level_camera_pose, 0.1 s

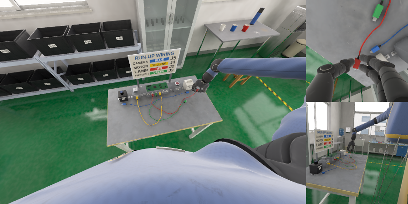R 436 799 638, 8 96 26, -86 -6 50, 11, tips 0 -18 177, 15 16 178, -15 16 178. Camera 883, 0 85 53, 100 1 0
R609700409508596526414494550011t500500500i500500500m500500500

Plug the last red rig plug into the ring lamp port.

R599700407509593534405498531000t500507497i500495498m500496499
